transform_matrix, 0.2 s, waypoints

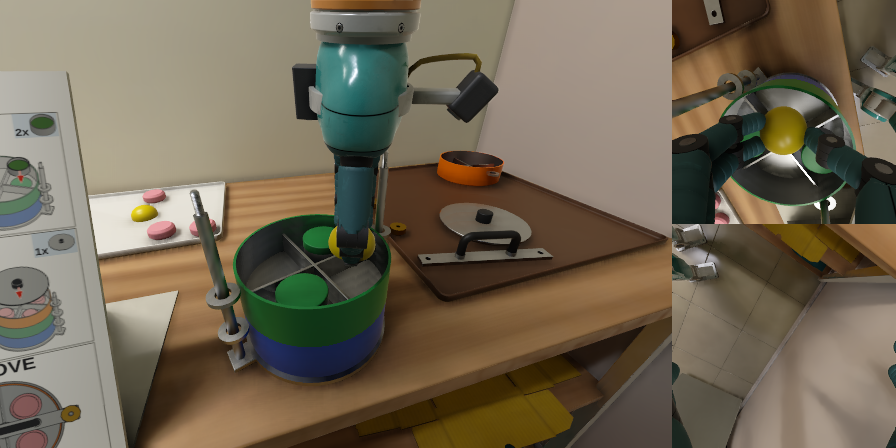R 516 -328 143, -1 0 -100, 99 -16 -1, 126, tips 0 -93 134, 12 92 135, -12 92 135. L 378 138 129, 14 8 -99, -89 -42 -16, 31, tips 0 25 145, 12 -23 147, -12 -23 146. Base. Head 30 30. Camera 186 45 259, 75 43 -50, 50 -87 0
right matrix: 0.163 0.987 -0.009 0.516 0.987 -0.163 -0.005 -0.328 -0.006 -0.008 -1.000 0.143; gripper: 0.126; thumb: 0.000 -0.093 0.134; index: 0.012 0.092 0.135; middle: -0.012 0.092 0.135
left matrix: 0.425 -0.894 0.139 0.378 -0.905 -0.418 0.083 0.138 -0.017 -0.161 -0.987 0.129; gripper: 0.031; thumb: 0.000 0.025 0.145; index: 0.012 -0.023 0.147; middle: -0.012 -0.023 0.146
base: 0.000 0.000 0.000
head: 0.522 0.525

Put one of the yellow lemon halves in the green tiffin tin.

right index: 0.012 0.092 0.134; middle: -0.012 0.092 0.134
left matrix: 0.426 -0.891 0.159 0.379 -0.905 -0.421 0.065 0.134 0.009 -0.172 -0.985 0.116; gripper: 0.016; thumb: 0.000 0.017 0.143; index: 0.012 -0.016 0.145; middle: -0.012 -0.018 0.145
